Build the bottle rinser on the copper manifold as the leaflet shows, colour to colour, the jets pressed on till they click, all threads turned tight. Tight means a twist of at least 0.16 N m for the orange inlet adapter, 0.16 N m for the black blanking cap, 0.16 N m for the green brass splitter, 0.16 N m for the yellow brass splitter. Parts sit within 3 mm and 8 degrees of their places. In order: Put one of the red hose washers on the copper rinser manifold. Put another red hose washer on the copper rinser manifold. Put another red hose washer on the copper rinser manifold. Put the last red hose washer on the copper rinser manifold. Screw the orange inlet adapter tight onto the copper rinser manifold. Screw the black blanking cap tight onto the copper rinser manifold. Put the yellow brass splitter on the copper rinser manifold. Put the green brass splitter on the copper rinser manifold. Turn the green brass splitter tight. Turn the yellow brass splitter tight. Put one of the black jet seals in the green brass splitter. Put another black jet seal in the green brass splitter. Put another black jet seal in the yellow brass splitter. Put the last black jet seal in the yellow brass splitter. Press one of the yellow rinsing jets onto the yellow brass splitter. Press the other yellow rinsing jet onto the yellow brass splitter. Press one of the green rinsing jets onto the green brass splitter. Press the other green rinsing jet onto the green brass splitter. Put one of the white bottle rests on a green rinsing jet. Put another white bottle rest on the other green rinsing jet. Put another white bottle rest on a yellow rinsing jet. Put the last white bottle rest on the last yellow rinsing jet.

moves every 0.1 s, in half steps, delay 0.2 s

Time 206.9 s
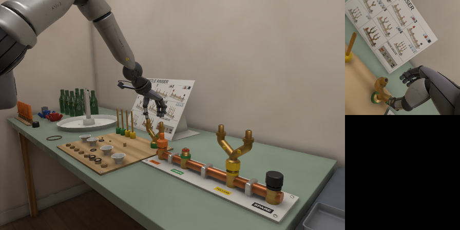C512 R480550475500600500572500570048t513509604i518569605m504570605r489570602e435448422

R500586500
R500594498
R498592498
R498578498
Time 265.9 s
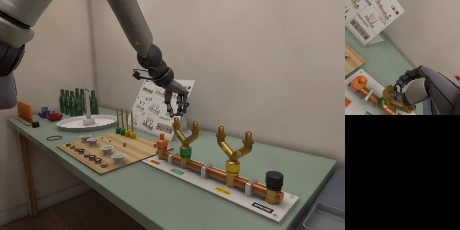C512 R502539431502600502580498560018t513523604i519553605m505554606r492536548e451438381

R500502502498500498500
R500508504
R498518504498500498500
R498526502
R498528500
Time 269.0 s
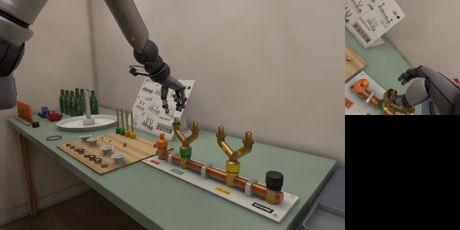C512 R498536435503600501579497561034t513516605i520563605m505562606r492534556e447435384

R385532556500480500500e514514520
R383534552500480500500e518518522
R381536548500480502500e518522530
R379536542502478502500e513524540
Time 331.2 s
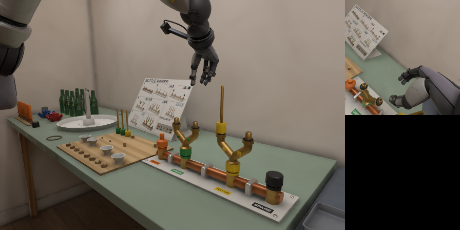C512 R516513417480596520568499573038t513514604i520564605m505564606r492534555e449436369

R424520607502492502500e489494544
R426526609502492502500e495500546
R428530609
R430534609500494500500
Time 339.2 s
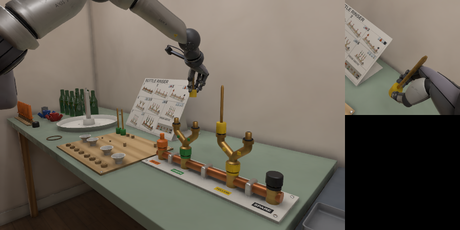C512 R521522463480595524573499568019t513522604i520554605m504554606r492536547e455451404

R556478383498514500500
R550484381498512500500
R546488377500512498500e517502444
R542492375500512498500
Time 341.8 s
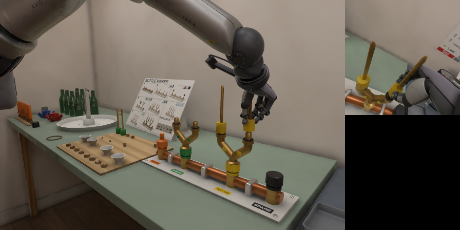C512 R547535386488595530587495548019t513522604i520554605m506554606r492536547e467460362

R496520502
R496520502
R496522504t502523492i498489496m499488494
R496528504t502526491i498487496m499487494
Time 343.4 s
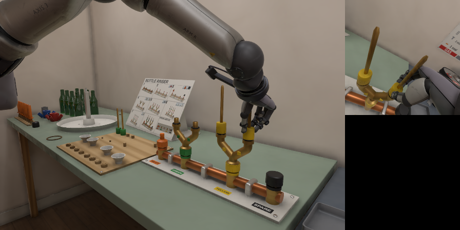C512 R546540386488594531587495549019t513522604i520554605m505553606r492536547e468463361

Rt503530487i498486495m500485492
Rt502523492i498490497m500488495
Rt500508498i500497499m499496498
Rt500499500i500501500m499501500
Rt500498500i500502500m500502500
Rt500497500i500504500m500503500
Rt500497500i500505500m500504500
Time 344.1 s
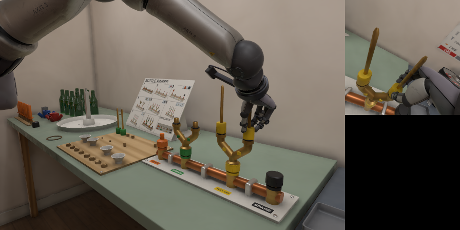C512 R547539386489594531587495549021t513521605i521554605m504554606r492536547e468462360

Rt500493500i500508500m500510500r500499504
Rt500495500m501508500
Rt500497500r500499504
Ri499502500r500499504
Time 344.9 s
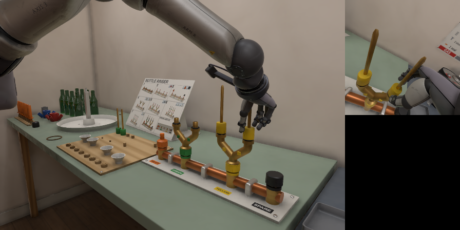C512 R546539386489594531587495549038t513514605i520564605m505565606r492534553e468462360

R506474486
R512458476
R517448468
R519440462
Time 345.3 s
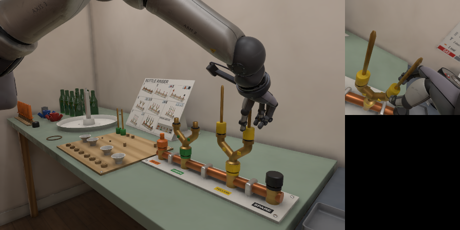C512 R547537385489594531587495549038t513514605i520564605m505565606r492534555e468462360

R519432462
R514418470
R504406486500498500500
R478408524500496500500
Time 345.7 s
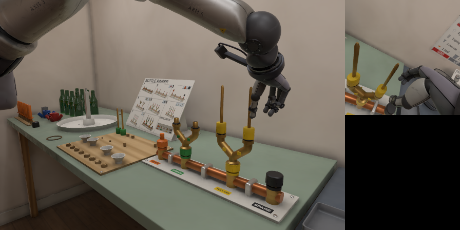C512 R551527378489594531587495549038t513514605i520564605m505565606r492534555e468461360

R451420559500494500500e460424529
R433440587500494500500
R426458601498494500500
R424474605498494502500
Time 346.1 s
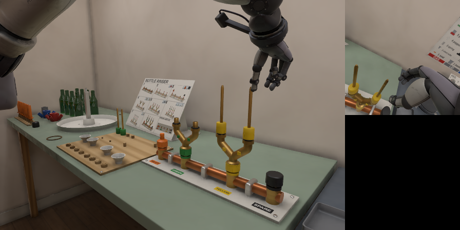C512 R549512381488594531586495550038t513514605i520564605m505565606r492534555e464453362

R424484607498492502500
R422494609500492502500
R422500611500492500500e457460541
R422504609500492500500
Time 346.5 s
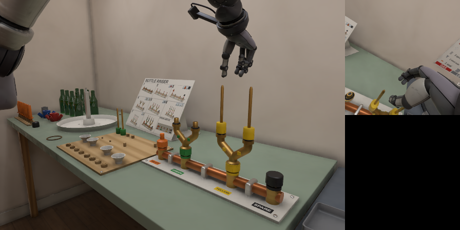C512 R536506399487595529584495554038t513514605i520564605m505565606r492534555e454440369

R422508609498492502500
R422514609498490502500
R422518609500490502500
R422520607500490500500
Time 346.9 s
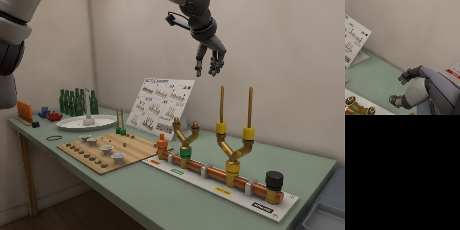C512 R522507418485595528582496558038t513514605i520564605m505565606r492534555e446434376

R424524605500492500500e479494542
R424528605500492500500
R424532605500490502500
R422536605500490502500
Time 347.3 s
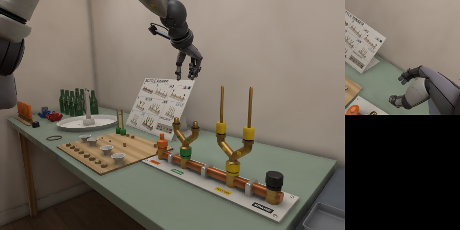C512 R508511438483595527578497562038t513514605i520564605m505565606r492534555e442432383

R424536603500490500500
R424540603498492500500
R424542601498492500500
R424548601500492500500
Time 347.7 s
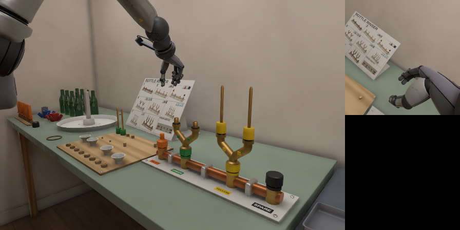C512 R495517456481595525574497567038t513514605i520564605m505565606r492534555e441433391

R424552599500490500500
R426554595500490502500
R427556593500492500500
R427560593500492500500
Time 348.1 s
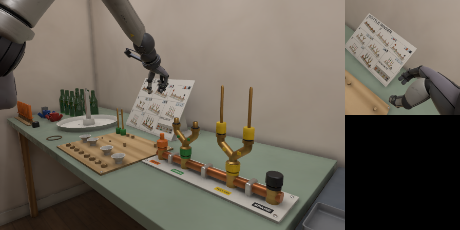C512 R482526474479595523571498571038t513514605i520564605m505565606r492534555e442437401

R427564591500492500500
R427568587500492500500
R427572585500494500500
R429576581500494500500
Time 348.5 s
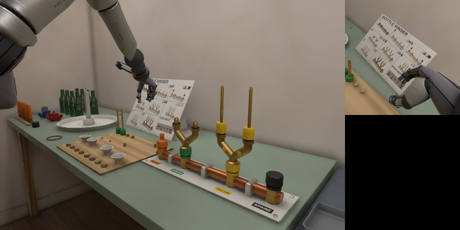C512 R469537491478595521567499574038t513514605i520564605m505565606r492534555e442446413

R431580577500494500500e491580562
R433582569e491584556
R439582559500496500500e487584550
R451568545e483570540
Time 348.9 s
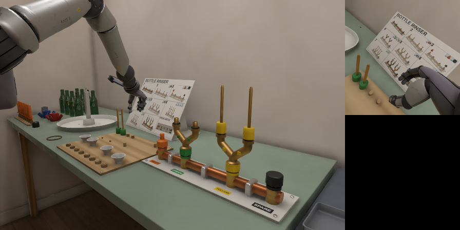C512 R456551506477595520564500577038t513514605i520564605m505565606r492534555e440458426

R463550531e488554528
R480526516e494530514
R492510506502500500500e498512504
Re502504500
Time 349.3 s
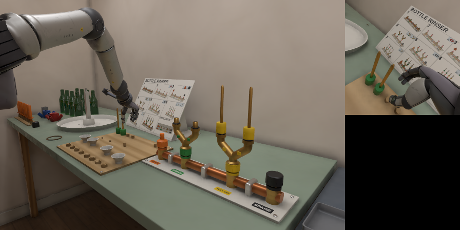C512 R447564515476595519562500578038t513514605i520564605m505565606r492534555e437471434

hold
hold
R494506502
R488514504
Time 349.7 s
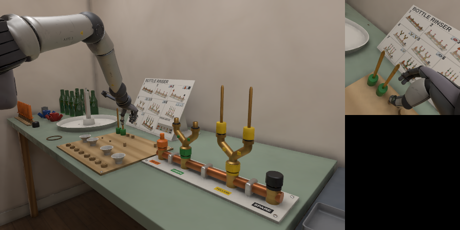C512 R446565516476595520562499578038t513514605i520564605m505565606r492534555e437473434

R482524508e506526504
R480530512e510536504
R478534516e508544506
R478534516e506546506
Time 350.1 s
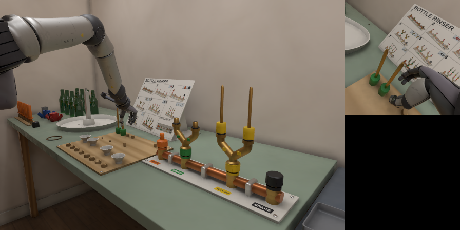C512 R445567516476595520562500578038t513514605i520564605m505565606r492534555e437475435

R482528514e504540504
R486522510e504532502
R492512506e502518500
Re500508500
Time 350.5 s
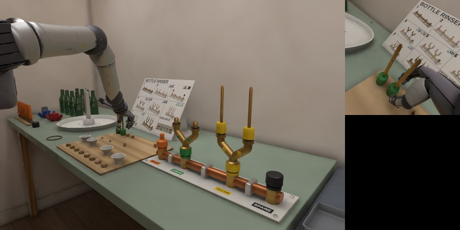C512 R441574519476595519562500578038t513514605i520564605m505565606r492534555e438483436

hold
hold
hold
hold
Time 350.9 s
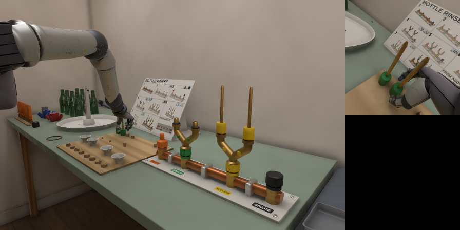C512 R440575520476595520562500578038t513514605i520564605m505565606r492534555e438485436

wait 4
Rt500505500i500495500m500494500
hold
Rt500505500m500494500
Rt500505500i500496500m500494499
Rt500504500i500496500m500494500
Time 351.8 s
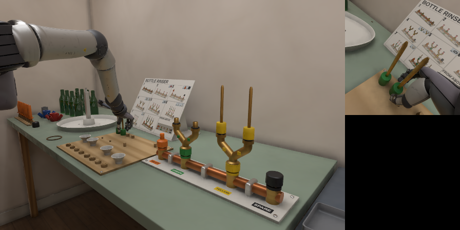C512 R440575520476595520562500578030t513517605i520560605m505560606r492534555e438485436

Rt500504500i500496500m500494500
Rt499500500i500496500m500500499
Ri500495500m500501499
R500500498t500503499i501500500m500497499
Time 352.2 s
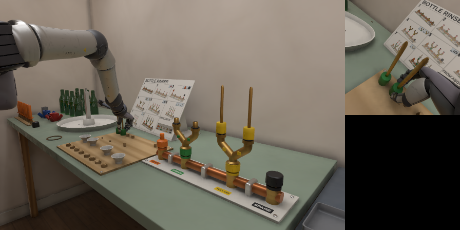C512 R440575520476595520562499578023t513520605i520556605m505555606r492534555e438485436

Rt501515496i499496498m500492498r500500499
Rt503524493i499491497m500488496r500500497
Rt502524493i498490497m500488496
Rm499488495
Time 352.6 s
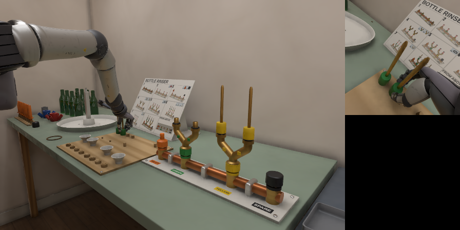C512 R440575520476595520562499578021t513521604i520555605m505554605r492534555e438485436

R498498500i498489497r500500498
Rt502523492r500500498
Ri499488496m500487494r500500498
Rt502524491r500500498
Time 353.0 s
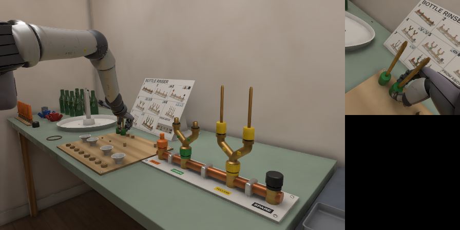C512 R440575520476595520562500578019t513522605i520555605m505554605r492534552e438485436

Rr500500498
R498492500t502525490i498488496m499486494r500500498
R498482500t502526490r500501498e506490496
R500466498e514478490
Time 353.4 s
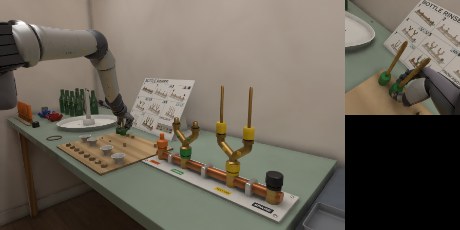C512 R440575520476595520562500578019t513522604i521554605m505554605r492534549e438485436

R500450498t503527489i498487495m500485493e520468484
R504434492r500501499e522454480
R512424478t503528489e524438472
R527422456i497487495e533424457
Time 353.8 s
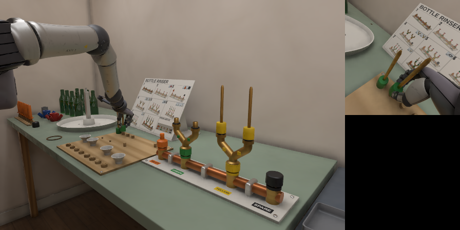C512 R441569520476595520562499578019t513523604i520554605m505554605r492535548e440482435

R545426431500502500500t503529488i497486495m499484492e545422441
R557436413500504500500e555428425
R566446401e559436413
R568454397500504500500e555446407
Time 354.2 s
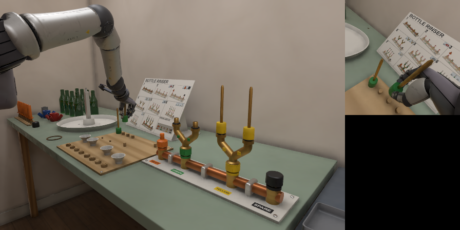C512 R446556512477595520563499578019t513522604i520554605m505554605r492536547e446470428

R570460395498504500500e550454403
R570464395498506500500e542458401
R572464395
R572466395500504500500
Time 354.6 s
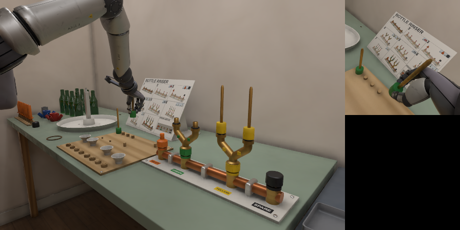C512 R459548494477595521565499576019t513523604i520554605m504554605r492536547e456459411

R572468395500506500500
R570470395
R570470395500506498500
R570470395498506498500
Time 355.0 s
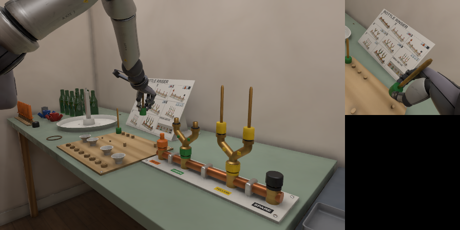C512 R472542475478595522567498574019t513523604i520554605m504554605r492536547e462453393

R570470395
R572470397498504500500
R572472397500504500500
R570476397500504500500e472470470
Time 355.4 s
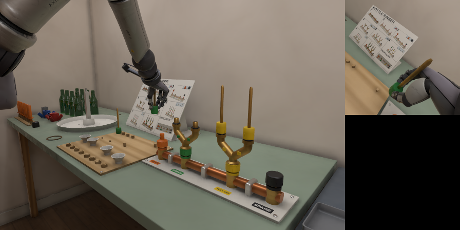C512 R485537456479595522569498572019t513523604i520554605m504554605r492536547e459446379

R568480399500504498500e476478478
R559488415e486488484
R543500439
R525506462498502500500
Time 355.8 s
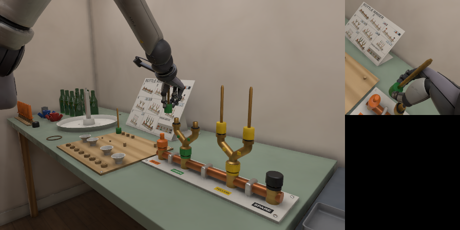C512 R498533437480595524571497570019t513523604i520554605m504554605r492536547e454441372

R512506482
hold
R498500500
hold
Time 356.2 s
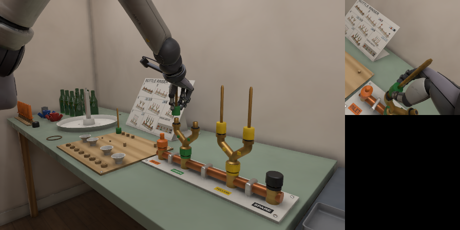C512 R503533430480595523572498570019t513523604i520554605m504554605r492536547e454441370

hold
hold
R498498502
R496498504
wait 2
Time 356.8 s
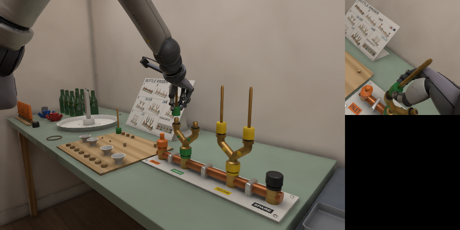C512 R503534430481595523572498570019t513523604i520554605m504554605r492536547e454441370

hold
R498500502496500496500
R498506502494500492500
R498518504
R498526502498500496500
